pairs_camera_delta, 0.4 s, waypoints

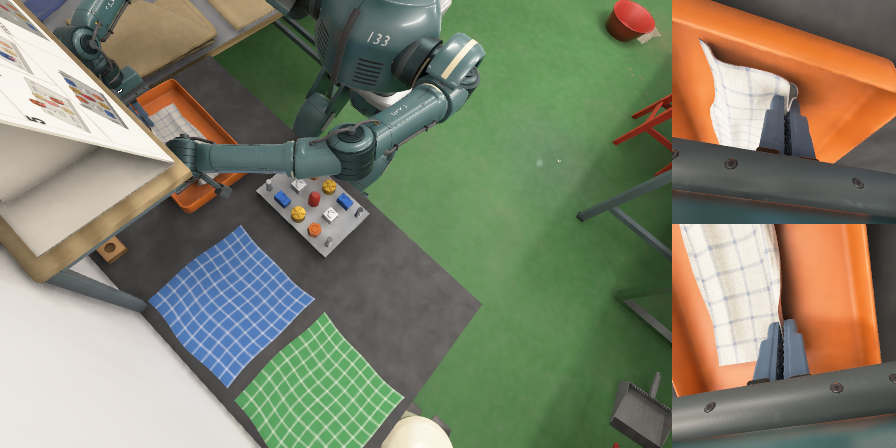R -467 -249 854, 18 49 85, -72 66 -22, 3. L -337 -114 823, -30 2 95, -71 66 -24, 3. Base. Camera 800, 16 -35 -92

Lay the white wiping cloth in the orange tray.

R: position x=-3 y=+2 z=-1 rotation rx=-0.1 ry=-0.6 rz=+0.3 grip=+13 | L: position x=-3 y=+3 z=-2 rotation rx=+0.0 ry=+0.1 rz=+0.0 grip=+13 | base forward=+0 left=+0 turn_left=+0.0
